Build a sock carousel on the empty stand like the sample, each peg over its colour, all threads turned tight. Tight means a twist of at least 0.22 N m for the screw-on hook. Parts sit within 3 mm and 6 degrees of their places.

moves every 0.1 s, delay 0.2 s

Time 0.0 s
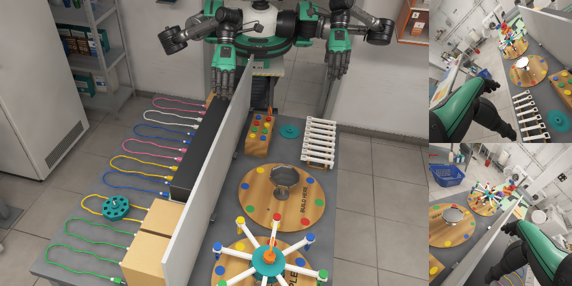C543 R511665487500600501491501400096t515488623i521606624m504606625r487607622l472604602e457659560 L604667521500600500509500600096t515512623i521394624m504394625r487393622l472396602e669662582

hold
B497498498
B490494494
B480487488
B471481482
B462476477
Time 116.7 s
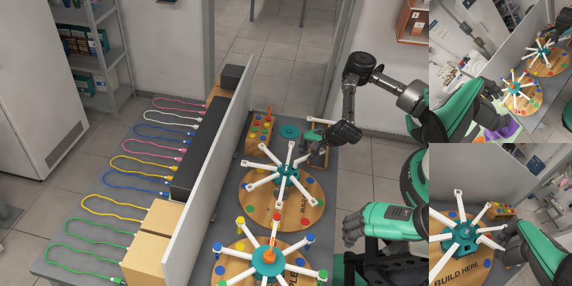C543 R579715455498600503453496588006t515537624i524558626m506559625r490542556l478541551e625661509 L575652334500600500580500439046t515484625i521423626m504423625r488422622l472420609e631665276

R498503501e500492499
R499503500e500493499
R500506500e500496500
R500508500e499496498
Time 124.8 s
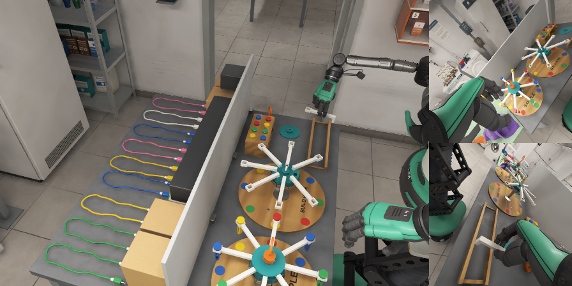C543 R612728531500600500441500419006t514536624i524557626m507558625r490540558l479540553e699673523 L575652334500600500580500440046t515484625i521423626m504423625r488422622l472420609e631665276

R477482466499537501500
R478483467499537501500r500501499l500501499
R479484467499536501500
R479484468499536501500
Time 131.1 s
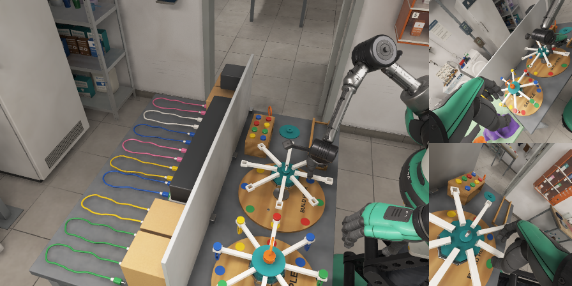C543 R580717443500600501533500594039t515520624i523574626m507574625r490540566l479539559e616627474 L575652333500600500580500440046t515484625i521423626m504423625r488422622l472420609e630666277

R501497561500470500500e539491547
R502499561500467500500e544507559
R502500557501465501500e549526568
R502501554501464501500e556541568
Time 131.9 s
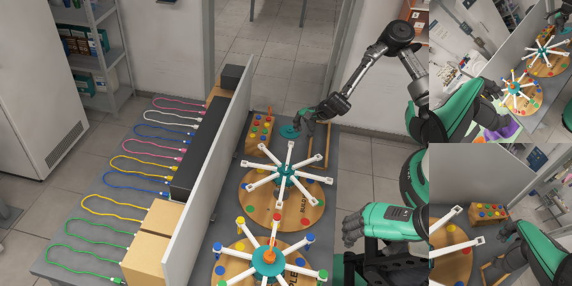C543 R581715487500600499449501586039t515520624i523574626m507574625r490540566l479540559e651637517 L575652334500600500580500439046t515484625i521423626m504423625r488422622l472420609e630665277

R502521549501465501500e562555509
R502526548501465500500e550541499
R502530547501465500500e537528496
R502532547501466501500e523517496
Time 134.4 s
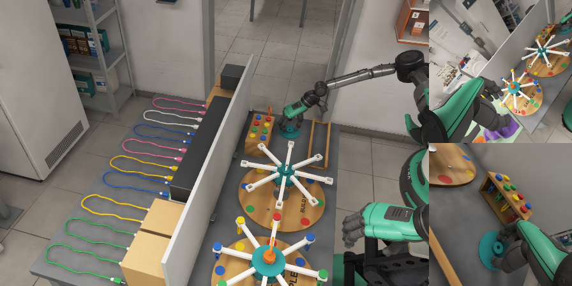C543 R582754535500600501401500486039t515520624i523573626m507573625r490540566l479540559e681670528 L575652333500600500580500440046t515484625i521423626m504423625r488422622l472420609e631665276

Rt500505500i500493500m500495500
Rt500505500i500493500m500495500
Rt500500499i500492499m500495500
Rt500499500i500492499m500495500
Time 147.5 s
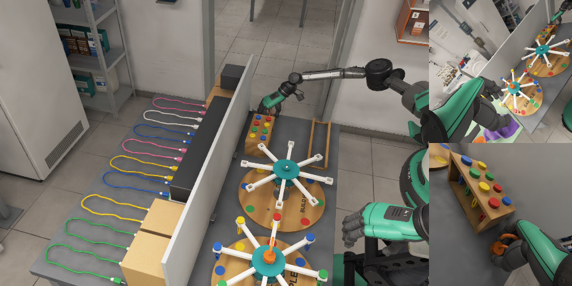C543 R561755553500600500403500477028t515523625i521567626m504566625r487568622l472571609e653677525 L575652334500600500580500440046t515484625i521423626m504423625r488422622l472420609e631665276

Rt500503499i500498499m500499499r500494500l500494500
Rt501512498i500494499m500498499r500495500l500493500
Rt501520495i499490498m500497498
R500498500
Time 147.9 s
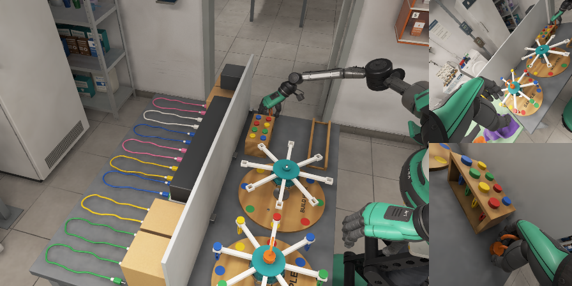C543 R561755553500600500403500477027t515523624i521566625m504564625r487562622l472565609e653677525 L575652334500600500580500440046t515484625i521423626m504423625r488422622l472420609e631665276

R500488500i499489497m501495498r500499500
R500474500t501516496i500488497m501494498
R500459499
R500449497500499500500t501517495
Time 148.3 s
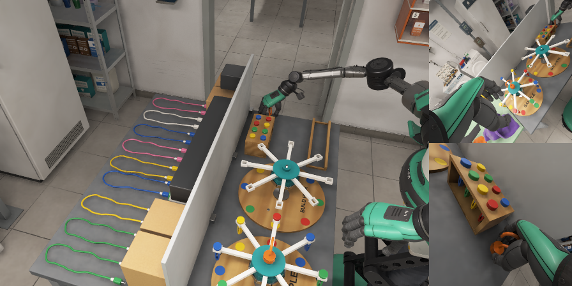C543 R561752553500600500403500477024t515527624i521567626m504565625r487559622l472561609e654676525 L575652334500600500580500440046t515484625i521423626m504423625r488422622l472420609e631665276

R501446488500491500500t501518495i499488496e509480503
R500450475500481500500i499487496
R499463461500472500500t501521494i499486496m500493498
R500477453500466499500t502523493i499485496
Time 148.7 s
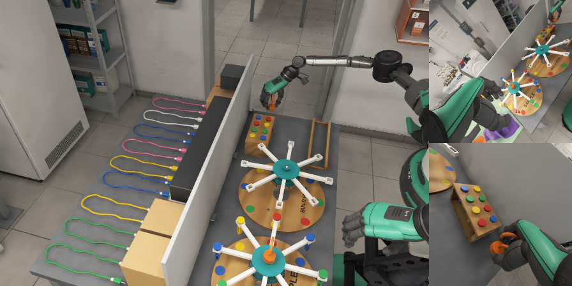C543 R561731550499600500405499469024t515526624i521566626m504565625r487559622l472561609e659669527 L575651334500600500580500440046t515484625i521423626m504423625r488422622l472420609e631665276

R500486451500463499500
R499489453500462500500
R499490456500462500500e476495493
R499491458499462499500
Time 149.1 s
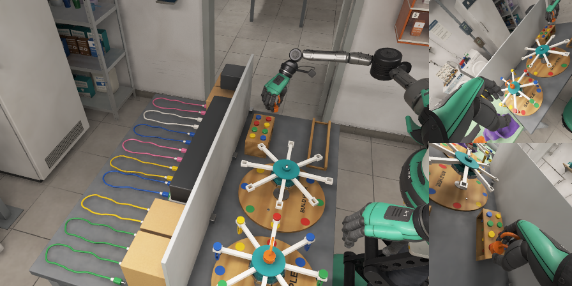C543 R561722532499600501429500429024t515527624i521567626m504565625r487559622l472561609e656666526 L575652334500600500580500440046t515484625i521423626m504423625r488422622l472420609e631665276

R499490460499462499500
R500492461500462500500
R499492461500463500500
R500492462500463499500e470496484
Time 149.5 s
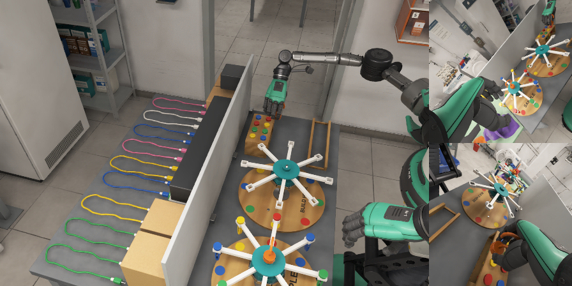C543 R561717515499600500476500403024t515527624i521567626m504565626r487559622l472561609e646665523 L575652334500600500580500440046t515484625i521423626m504423625r488422622l472420609e631665276

R500492462500463499500e469493482
R499492462500463500500e472495481
R499492462500463500500e471494479
R500493462500463500500
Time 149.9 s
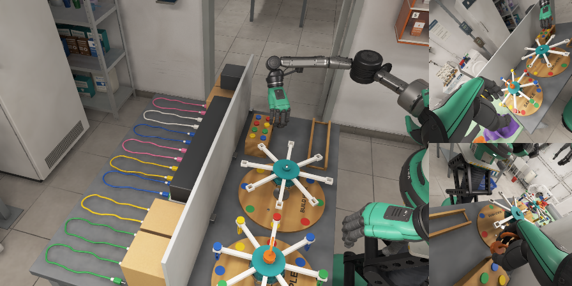C543 R561714499500600500529501404024t515527624i521567626m504565626r487559622l472561609e634664516 L575652334500600500580500440046t515484625i521423626m504423625r488422622l472420609e631665277

R500493461500463500500
R500494460500463499500
R500494459500463499500e476492473
R500494457500464500500e478486472
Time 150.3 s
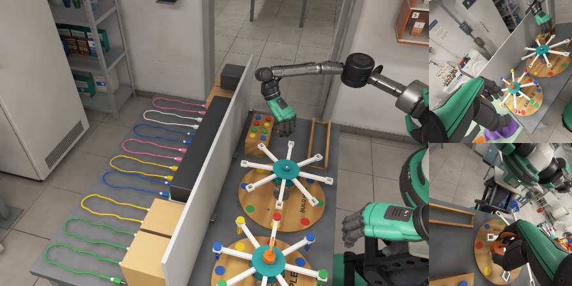C543 R561711481499600500579500438024t515527624i521567626m504565626r487559622l472561609e621661505 L575652334500600500580500440046t515484625i521423626m504423625r488422622l472420609e631665276

R500493454500464500500e480482469
R500494452500464500500e481479465
R500495450500466500500e483479463
R500497452500470500500e485485464
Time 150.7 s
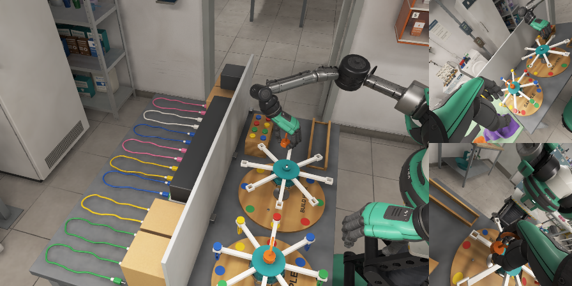C543 R561709465500600500598500480024t515527624i521567626m504565626r487559622l472561609e614657496 L575652334500600500580500440046t515484625i521423626m504423625r488422622l472420609e631665276

R500504463500479500500e489494473
R500509477500487500500
R500508490t501522493m501492497
R500503497
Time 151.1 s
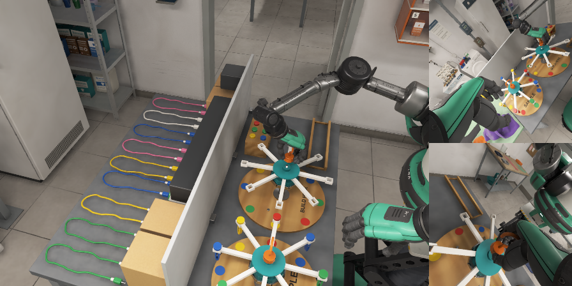C543 R561709448500600500598500517024t515527624i521567626m504565626r487559622l472561609e608651482 L575652333500600500580500440046t515484625i521423626m504423625r488422622l472420609e631665276

hold
hold
hold
R498501500501500499500e499498495
R496502499502500498500e496498488
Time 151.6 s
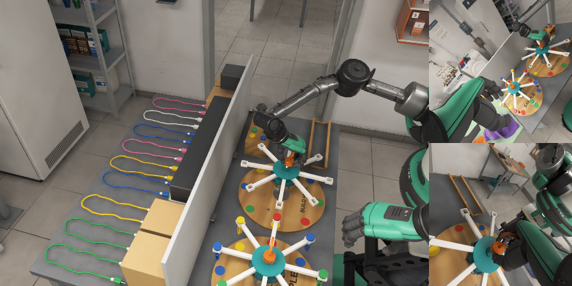C543 R561711446500600500598500520024t515527624i521566626m504565625r487559622l472561609e607652480 L575652334500600500580500440046t515484625i521423626m504423625r488422622l472420609e631665276

R496503499e496499489
R498505499e497500494
R500506500
R501506500
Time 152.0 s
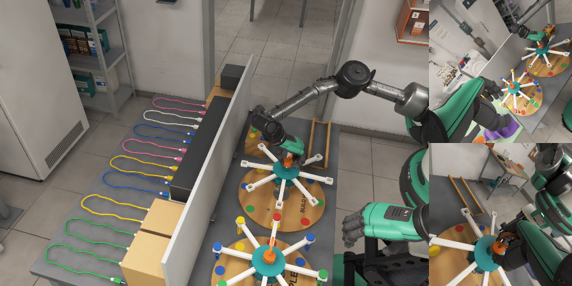C543 R560712446502600502598498520024t515527624i521566626m504565625r487559622l472561609e605651476 L575652333500600500580500440046t515484625i521423626m504423625r488422622l472420609e631665276

R500505500
R500505500
R500504500
hold
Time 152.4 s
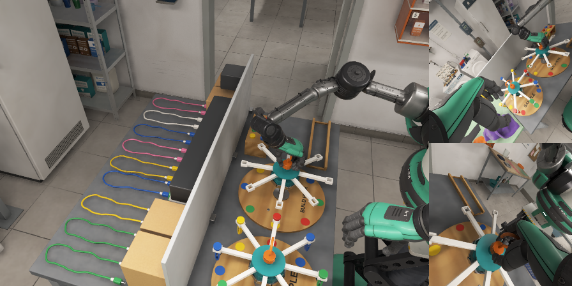C543 R560714446502600501598498520024t515527624i521566626m504565625r487559622l472561609e605652476 L575652334500600500580500439046t515484625i521423626m504423625r488422622l472420609e631665276

R500500500
hold
hold
R500500500
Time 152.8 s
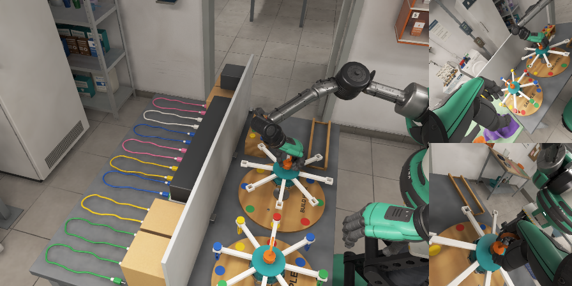C543 R560714446502600502598498520024t515527624i521566626m504564625r487559622l472561609e605652476 L575652333500600500580500440046t515484625i521423626m504423625r488422622l472420609e631665276

hold
hold
R500501501500523500500t502524493i499483495
R500502502500546499500i499483494e506506520
R499502503499557499500t503524492
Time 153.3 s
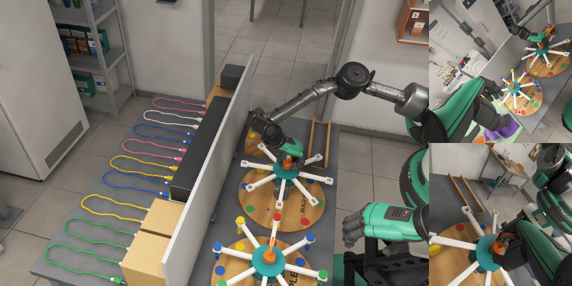C543 R560714446502600502600498510024t515527624i521566626m504564625r487559622l472561609e605653477 L575652333500600500580500440046t515484625i521423626m504423625r488422622l472420609e631665276

R499501504499559500500e518499540
R500501504499559500500e525505549
R500501504500559499500e533511553
R500501503499560499500e538507551
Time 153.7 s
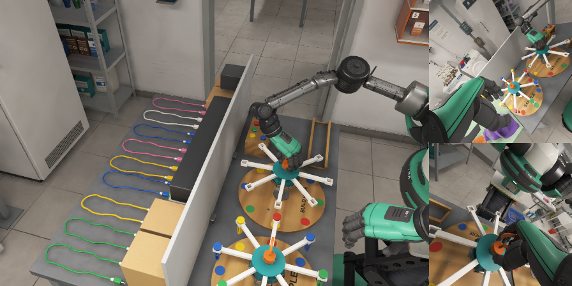C543 R560714446502600500581498442024t514527624i521566626m504565626r487559622l472561609e609653487 L575652333500600500580500440046t515484625i521423626m504423625r488422622l472420609e631665276

R500501503499560500500
R501500503499559501500t504523493m500490496e545487537
R501500502499558500500
R501501501499555500500e536474517
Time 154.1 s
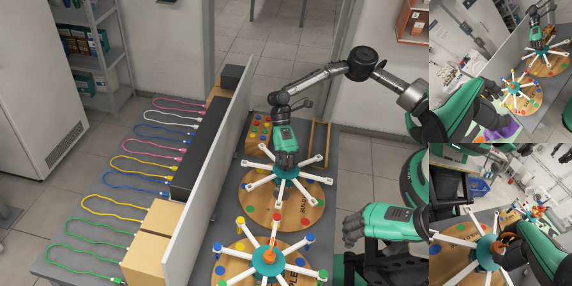C543 R560714446502600498511498401024t515528624i521567626m504565626r487559622l472561609e624655507 L575652333500600500580500439046t515484625i521423626m504423625r488422622l472420609e630665276

R501501500499552500500
R501500499499543500500e518456492
R501500498499533500500
R501500498500526500500
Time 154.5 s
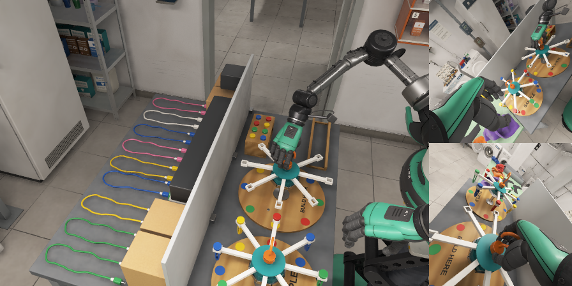C543 R560714446500600497440498420023t516527624i521567626m504565625r487559622l472561609e638644514 L575651333500600500580500440046t515484625i521423626m504423625r488422622l472420609e631665276

R501501498500523500500
R501501499500523500500e500462467
R501501499500524500500e499475476
R501501499500525500500e498489487
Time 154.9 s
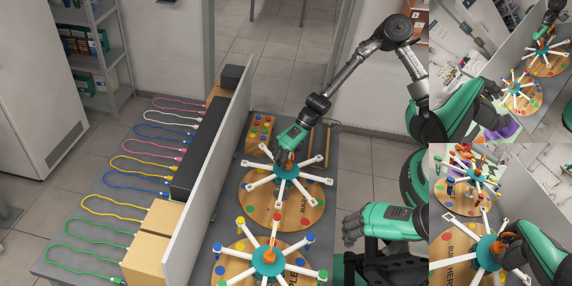C543 R560714446499600497415497448023t515527624i521567625m504564625r487559622l472561609e641626505 L575652334500600500580500439046t515484625i521423626m504423625r488422622l472420609e631665276

R501501499500526500500e495501498
R500501498500527500500e492511505
R500500498500530500500e488516507
R500501498500540500500e478522503
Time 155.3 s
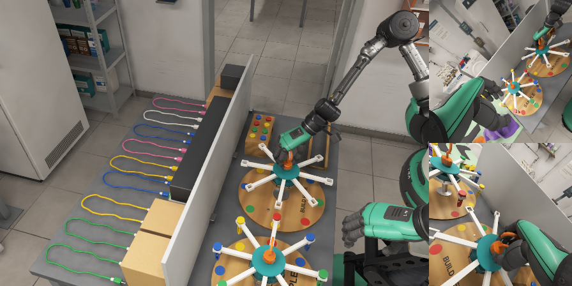C543 R560714446498600498402498481023t515527624i521567625m503564625r487559622l472561609e640620499 L575652334500600500580500440046t515484625i521423626m504423625r488422622l472420609e631665276

R500501498500552500500e467520490
R500501497500558500500
R500501497500559500500
R500501497500559499500e465503455
